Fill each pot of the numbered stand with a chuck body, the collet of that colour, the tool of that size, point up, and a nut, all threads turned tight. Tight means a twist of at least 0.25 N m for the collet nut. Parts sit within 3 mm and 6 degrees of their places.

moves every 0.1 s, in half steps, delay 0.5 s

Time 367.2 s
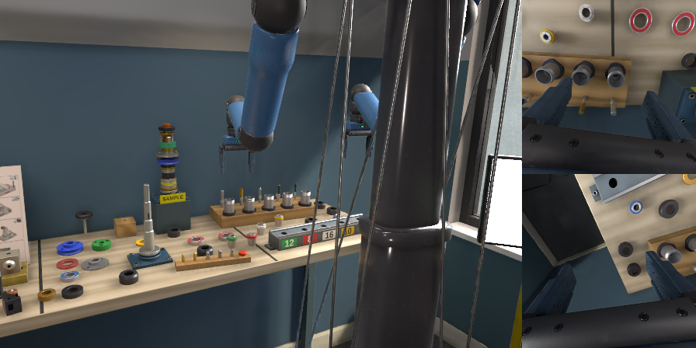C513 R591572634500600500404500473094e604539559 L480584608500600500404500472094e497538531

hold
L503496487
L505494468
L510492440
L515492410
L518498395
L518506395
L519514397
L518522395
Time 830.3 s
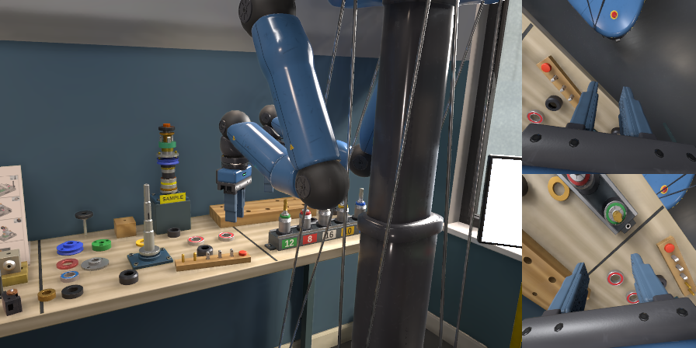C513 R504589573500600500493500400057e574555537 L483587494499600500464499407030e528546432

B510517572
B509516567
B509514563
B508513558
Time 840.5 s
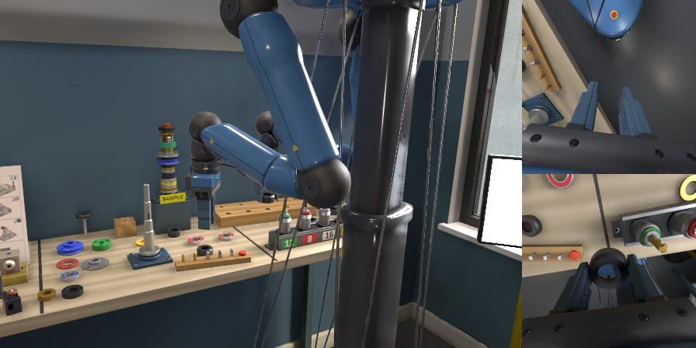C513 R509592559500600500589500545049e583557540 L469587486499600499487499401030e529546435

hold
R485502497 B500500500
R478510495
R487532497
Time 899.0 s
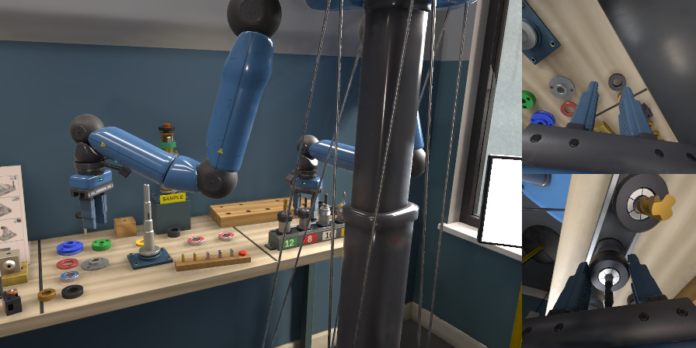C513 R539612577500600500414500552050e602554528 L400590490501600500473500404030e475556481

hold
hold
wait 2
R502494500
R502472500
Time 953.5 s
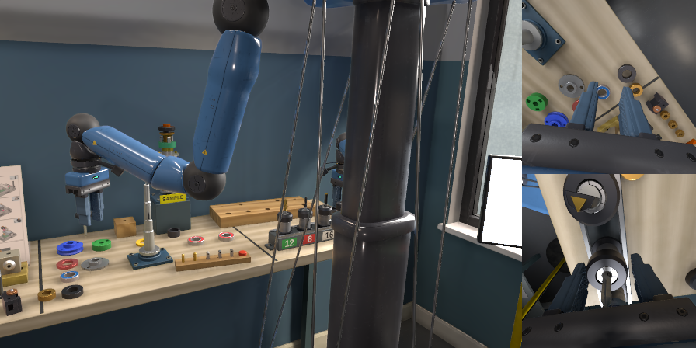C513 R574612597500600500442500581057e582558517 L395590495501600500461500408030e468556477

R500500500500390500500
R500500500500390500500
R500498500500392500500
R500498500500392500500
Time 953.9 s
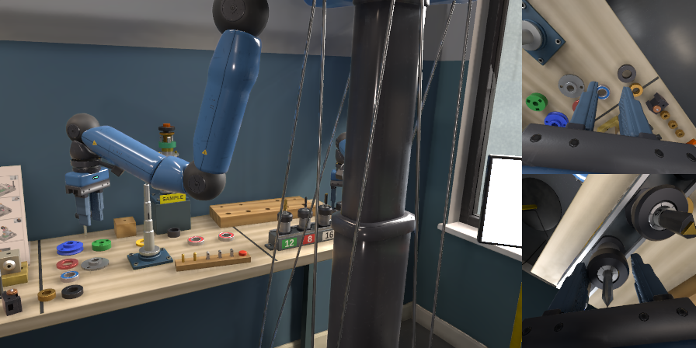C513 R574612596500600500401500511057e582558517 L395590495501600500461500408030e468556477

R500500500500390500500
R500500500500390500500
R500500500500390500500
R500500500500390500500
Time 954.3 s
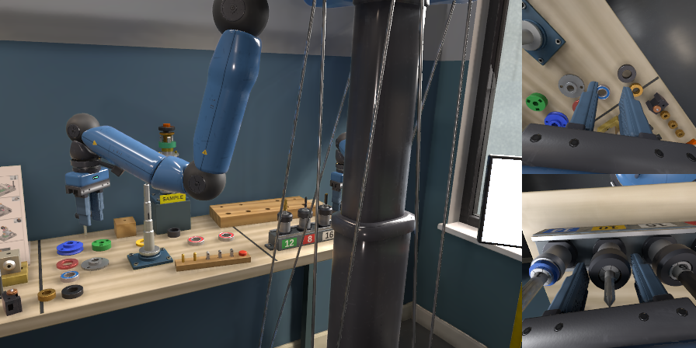C513 R574612596500600500425500434057e582558517 L395590495501600500461500408030e468556477

R502500500500392500500
R502498500500392500500
R500498500500392500460
R500500500500404502460
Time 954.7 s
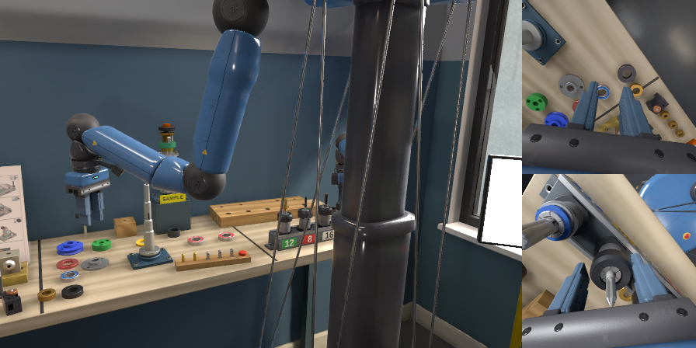C513 R574612596500600500499500400057e582558517 L395590495501600500461500408030e468556477

R500500500500424502460
R500500500500456500460
R500500500500486500490
R500500500500498500490
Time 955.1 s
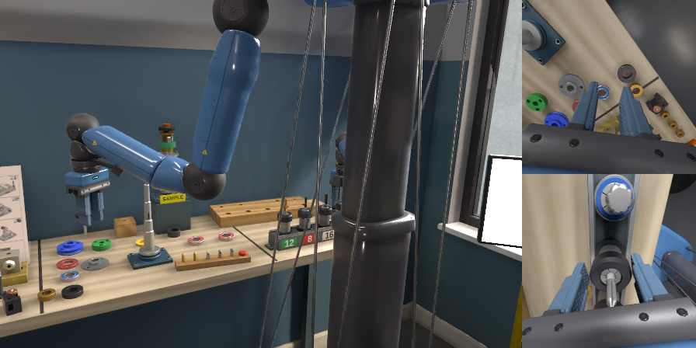C513 R574612596500600500573500432057e582558517 L395590495501600500461500408030e468556477

R500500500500500500490
hold
hold
hold
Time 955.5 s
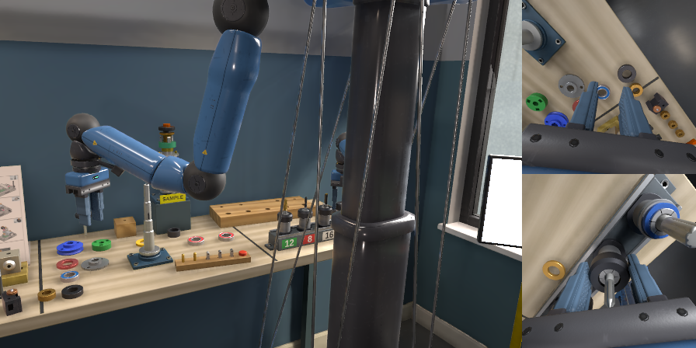C513 R574612596500600500598500481049e582558517 L395590495501600500461500408030e468556477

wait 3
R500500498
hold
hold
R500500498500546500500
R500500498500594500500
R498500499500608498500
R498500500500608498500
R498500500500610500500
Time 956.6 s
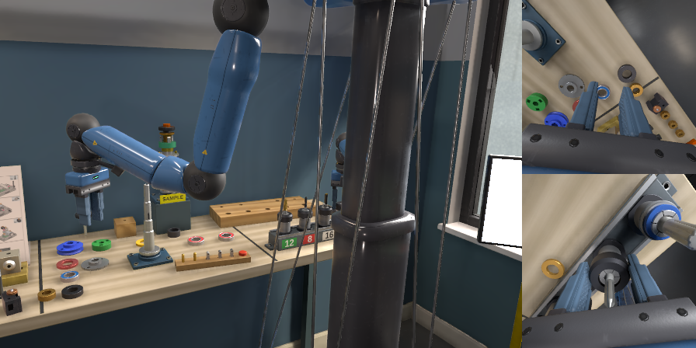C513 R574612596500600500598500482049e582558517 L395590495501600500461500408030e468556477

R498500500500610500500
R497500503500610500500
R497500503500610500500
R497500503500610500500
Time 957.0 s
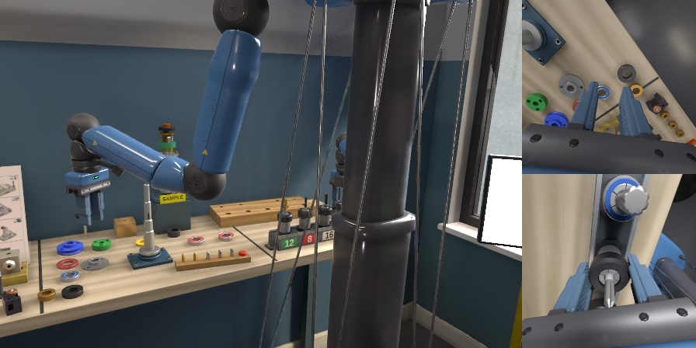C513 R574612596500600500567500426049e582558517 L395590495500600500461500408030e469556477

R497500505502610501500
R497500505502608501500
R498500507500608500500
R498500507500610500500
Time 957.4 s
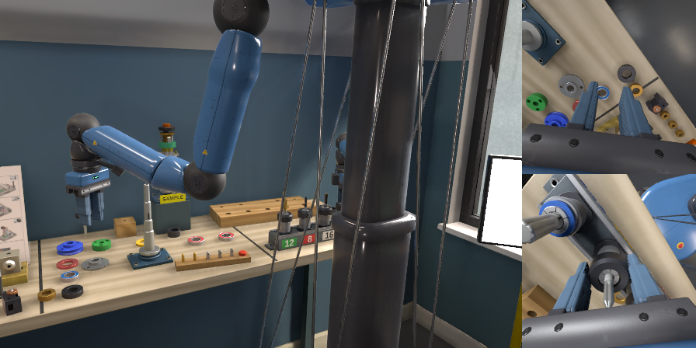C513 R574612596500600499490499401049e582558517 L395590495500600500461500408030e469556477

R498500507502610500500
R499500506502610500500
R500500508502610501500
R500500508502610501500
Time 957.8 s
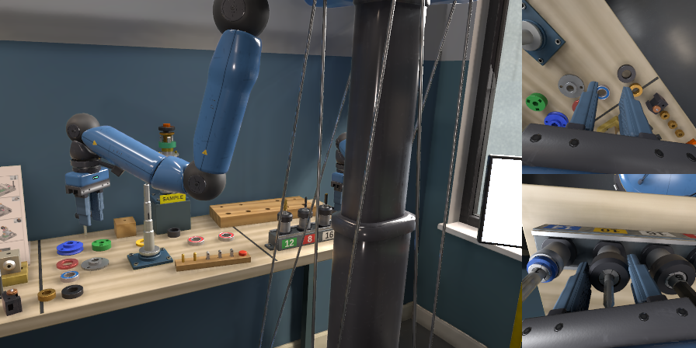C513 R574612595500600499420500440049e582558517 L395590495501600500461501408030e468556477

R499500506502610500500
R501500506502608500500
R501500506502608500500
R501500506502610500500
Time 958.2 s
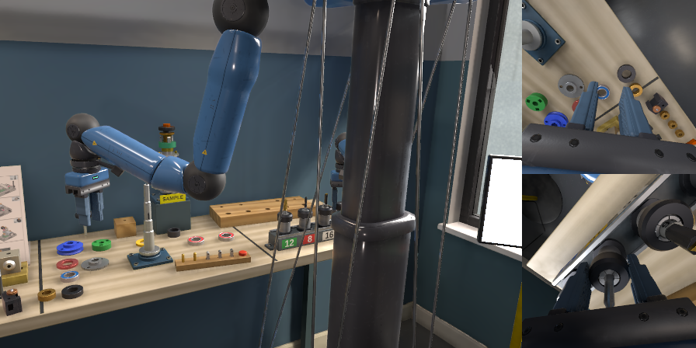C513 R574612595500600499402501519049e582558517 L395590495501600500461501408030e468556477

R501500504502610500500
R503500503502610500500
R503500503500610500500
R503500503500610500500
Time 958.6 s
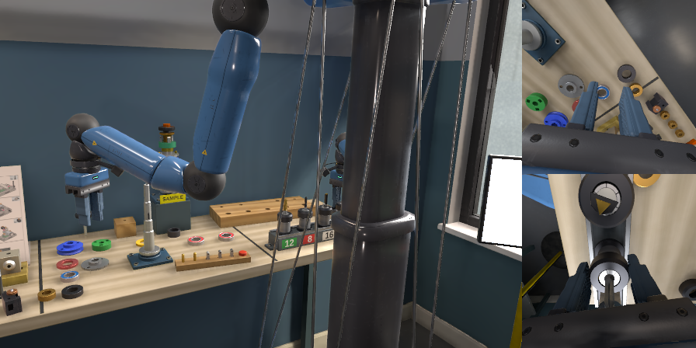C513 R574612596500600499448501585049e582558517 L395590495501600500461501408030e468556477

R502500501500608498510
R502500501501594498508
R502500500502576500500
R502500500500544500500
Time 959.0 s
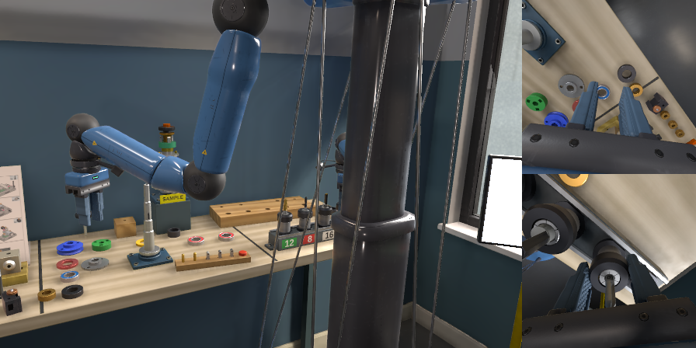C513 R574612596499600500528501596049e582558517 L395590495501600500461500408030e468556477

R502500500500516500500
hold
hold
hold
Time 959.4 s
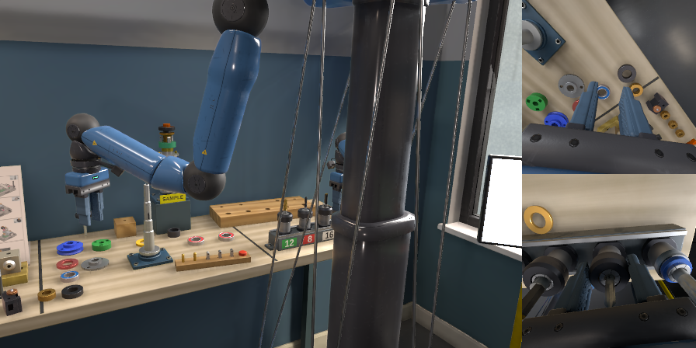C513 R574612596500600500586500551051e582558517 L395590495501600500461500408030e468556477

hold
R500500500500454500500
R500500500500406500500
R500498500500392500500
R500498500500392500500
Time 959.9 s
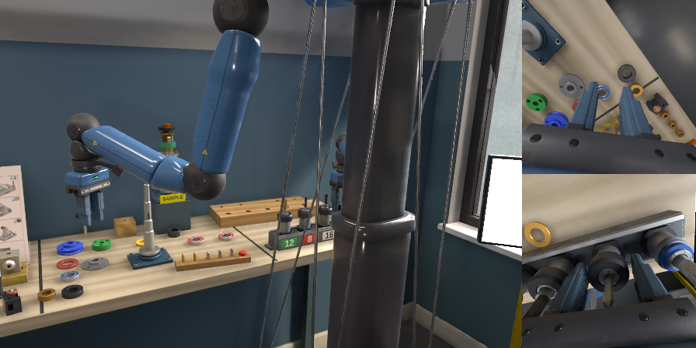C513 R574612596500600500592500539057e582558517 L395590495501600500461500408030e469556477

R500500500500390500500
R500500500500390500500
R500500500500392500500
R500500500500390502500
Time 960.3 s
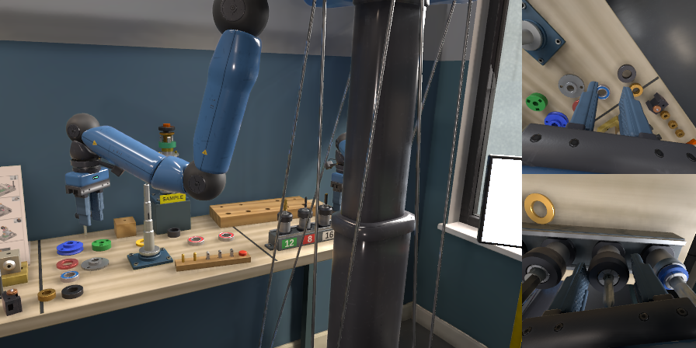C513 R574612596500600500566500575057e582558517 L395590495501600500461500408030e468556477

R500500498498390500500
R500500498500390500500
R500500500500390500500
R500500500500392500500
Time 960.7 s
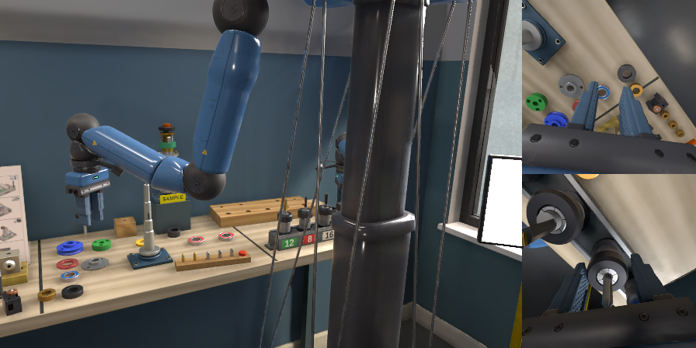C513 R574612596500600500490500599057e582558517 L395590495501600500461500408030e468556477

R500498500500392500500
R500498500500390500500
R502500500500390500500
R502500500500390500500
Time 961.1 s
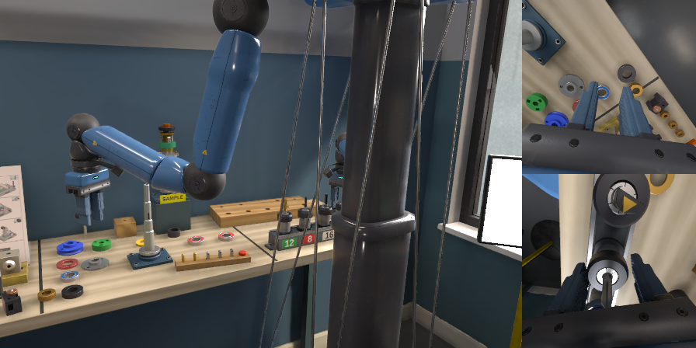C513 R574612596500600500419500559057e582558517 L395590495501600500461500408030e468556477

R500500500500390500500
R500500500500392500500
R500500500500392500500
R500500500500390500500
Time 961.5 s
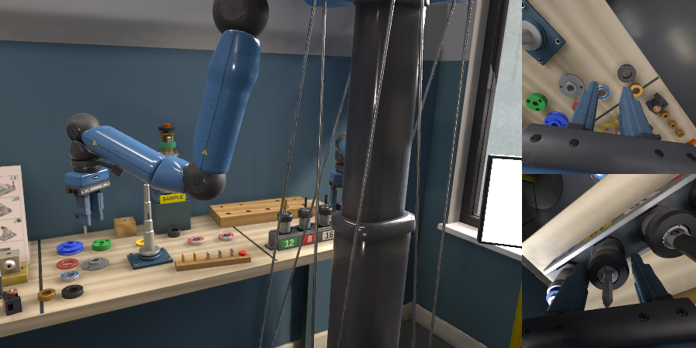C513 R574612596500600500402500480057e582558517 L395590495501600500461500408030e468556477

R500500500500390500500
R500498500500392500500
R500498500500392500500
R500500500500390500500
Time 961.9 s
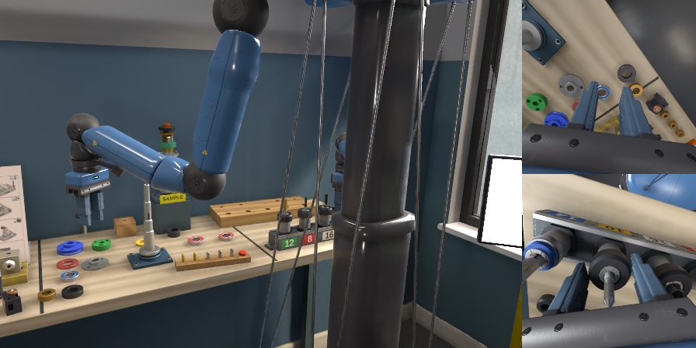C513 R574612596500600500449500414057e582558517 L395590495501600500461500408030e468556477

R500500500500390500500
R500500500500392500460
R500500500500406500460
R500500500500424500460
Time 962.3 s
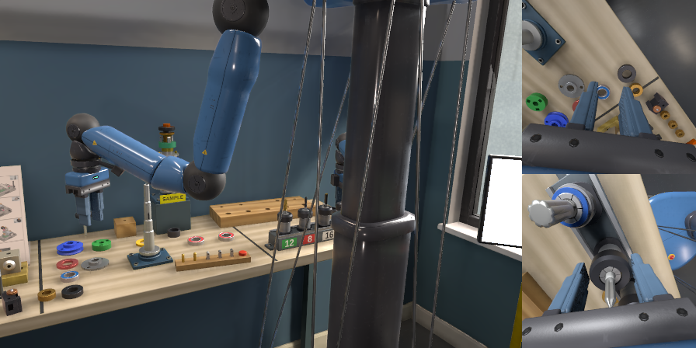C513 R574612596500600500529500404057e582558517 L395590495501600500461500408030e468556477

R500498500500456500500
hold
R500500500500498502490
R500498500500500500490
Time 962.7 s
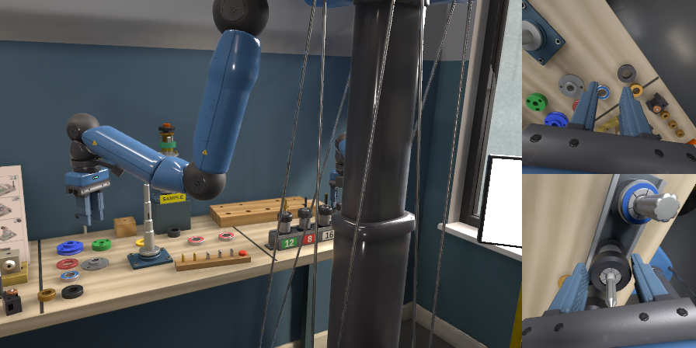C513 R574612596500600500590500456057e582558517 L395590495501600500461500408030e468556477

R500498500500500500490
hold
hold
hold
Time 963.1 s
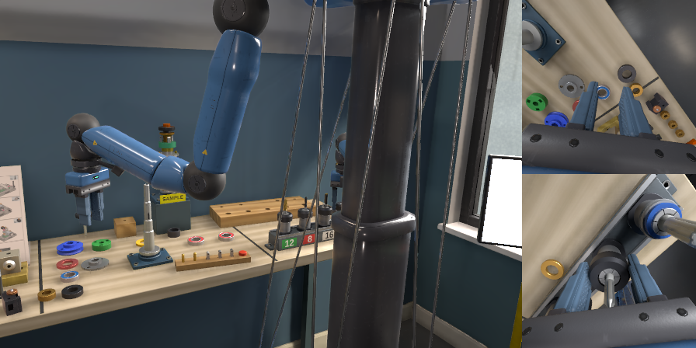C513 R574612596500600500598500481049e582558517 L395590495501600500461500408030e468556477

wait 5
R500496500500544500500
R500496500500590500500
R500496502500606500500
R500498502500606500500
R499498502500606500500
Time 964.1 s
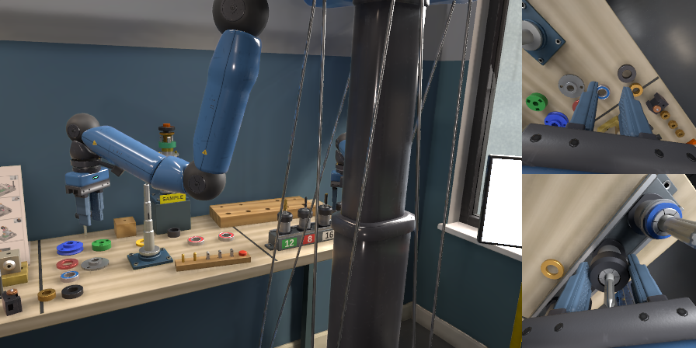C513 R574612596500600500598500482049e582558517 L395590495501600500461500408030e468556477

R499498502500606500500
R499498502500606500500
R499498502502608500500
R499498502502606500500
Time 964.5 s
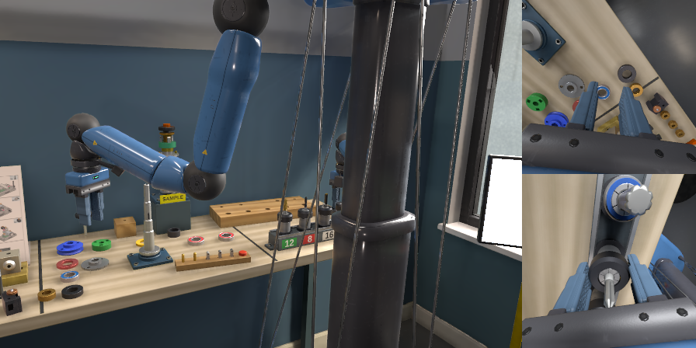C513 R574612596500600500568500427049e582558517 L395590495501600500461500408030e468556477

R499498504502606500500
R499498504502606500500
R499498504502608500500
R499498504502606500500
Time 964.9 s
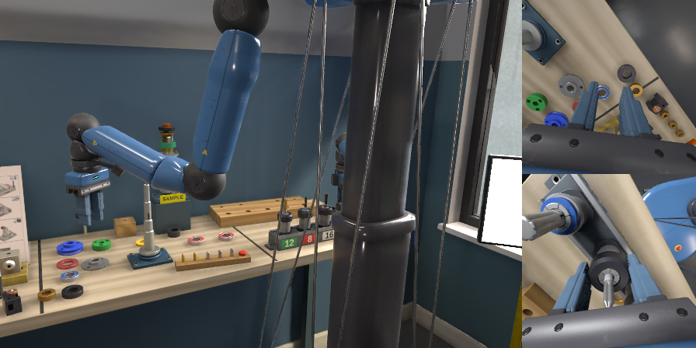C513 R574612596500600499494499400049e582558517 L395590495501600500461500408030e468556477

R499498504502606500500
R499498504502606501500
R499498504502606500500
R499498506502606500500
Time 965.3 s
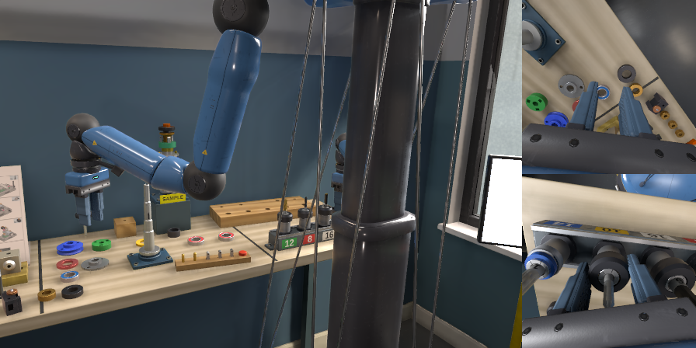C513 R574612596500600499424500435049e582558517 L395590495501600500461501408030e468556477

R501498506502608500500
R501498504502608500500
R501498504502606500500
R501498504502606500500
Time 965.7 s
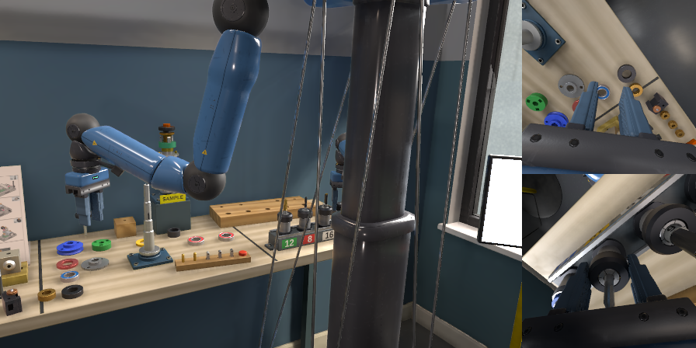C513 R574612596500600499401500511049e582558517 L395590495501600500461500408030e468556477

R501498504501608498500
R501498504501606498500
R503498503502604500500
R502498501502596500500
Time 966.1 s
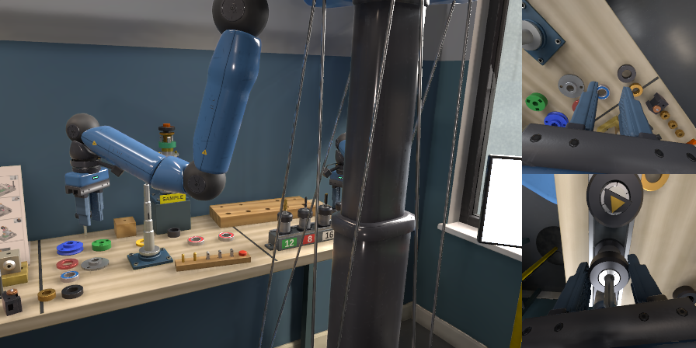C513 R574612596500600499440501580049e582558517 L395590495501600500461500408030e468556477

R502498501501582498500
R500498502500568498500
R500498502500556500500
R500498502502534500500
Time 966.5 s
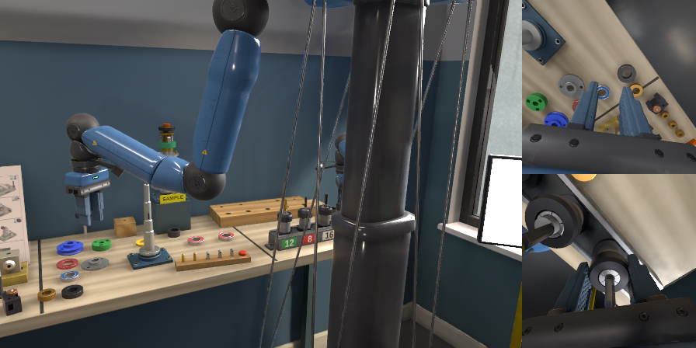C513 R574612596500600499516501599049e582558517 L395590495501600500461500408030e468556477

hold
hold
R502498501500506500510
R502498501500506500509
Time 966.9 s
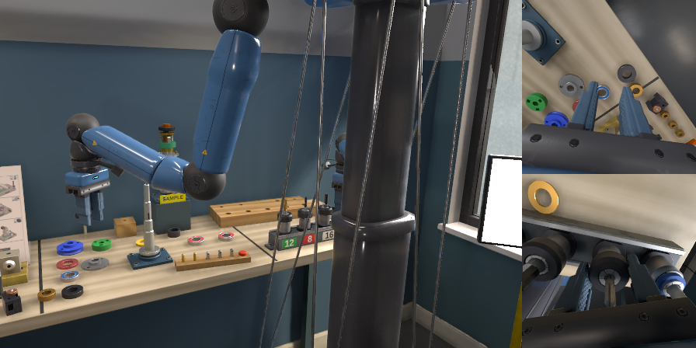C513 R574612596500600499566501575049e582558517 L395590495501600500461500408030e468556477

hold
hold
R500494500
R500472498
R500444498
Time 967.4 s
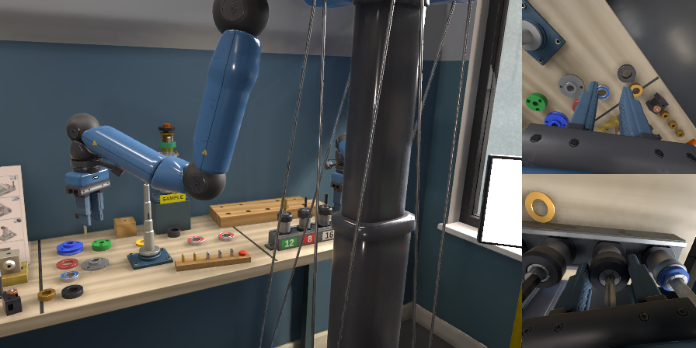C513 R574612596500600499572501569049e582558517 L395590495501600500461500408030e468556477

R500422500
R499414504
R501440522500492500500
R502476545500484500500
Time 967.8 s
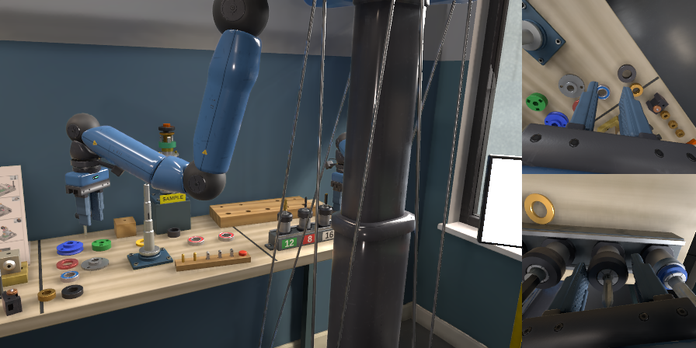C513 R574612596500600500574500567058e582558517 L395590495501600500461500408030e468556477

R505496571498478500500
R505504589498472500500
R504512596500468500500
R504520596502468500500
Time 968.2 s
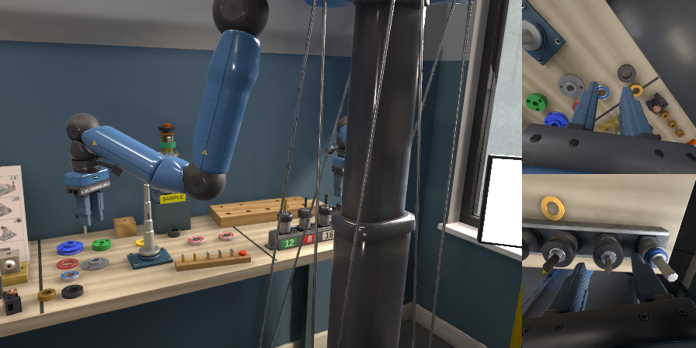C513 R574596597500600500574500567058e582558520 L395590495501600500461500408030e469556477

R503528592502468500500
R502534588502468500500
R503544582502470500500
R504556577500470500500
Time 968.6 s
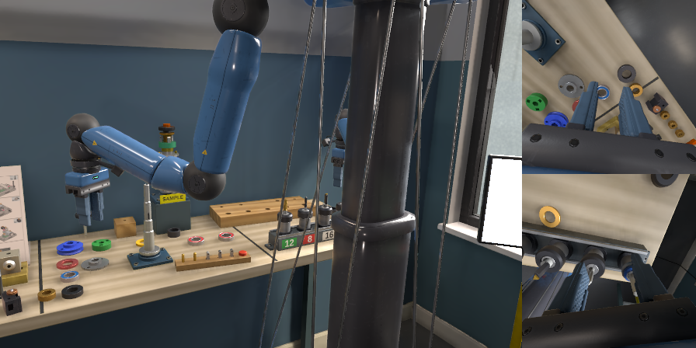C513 R575593611500600499562501578058e581558535 L395590495501600500461500408030e469556477

R504566569500468500500
R504572559502470501500
R502574541502472501500
R500568525502476500500
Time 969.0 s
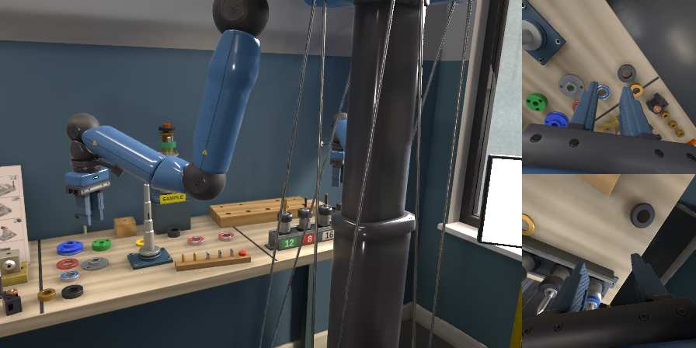C513 R575599631500600499541501591058e580555553 L395590495501600500461500408030e468556477

R501556512502482500500
R501542504502486501500
R500522502
hold
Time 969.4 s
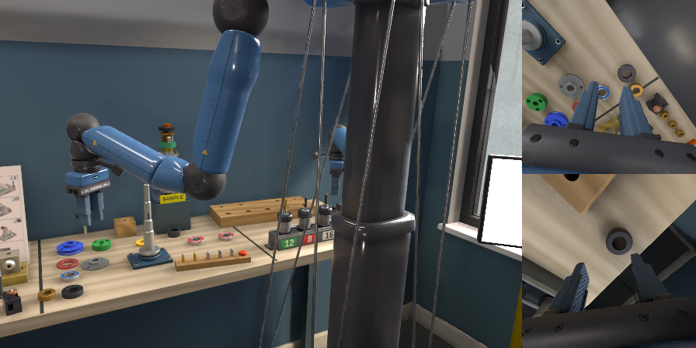C513 R576613647500600499519501598058e579549568 L395590495501600500461500408030e468556477

hold
R500500498
hold
hold
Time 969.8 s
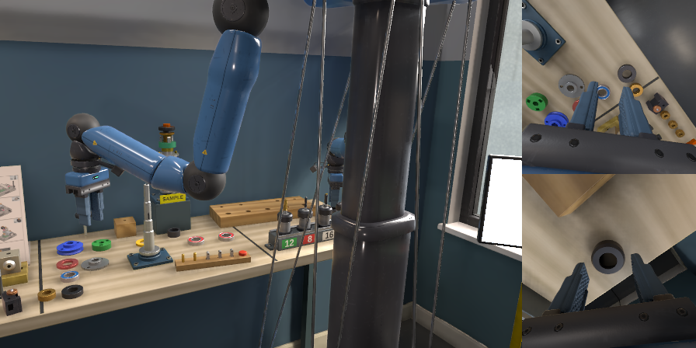C513 R576626651500600499504501600058e579545574 L395590495501600500461500408030e468556477

hold
R500502498
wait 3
R500512500
R500524498
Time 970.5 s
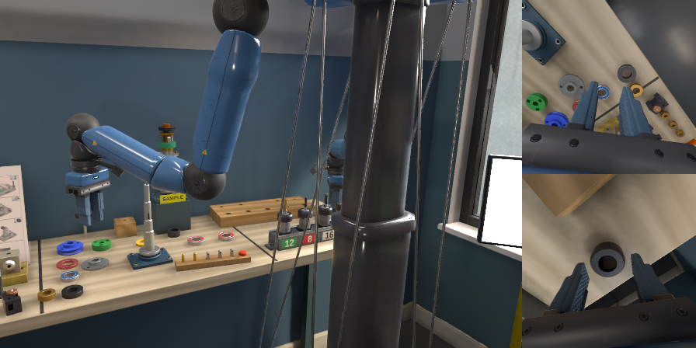C513 R576627651499600500503500600058e579545574 L395590495501600500461500408030e468556477

R500528500
R500526500501500498460
R500516500501500498460
R500508500500500500460
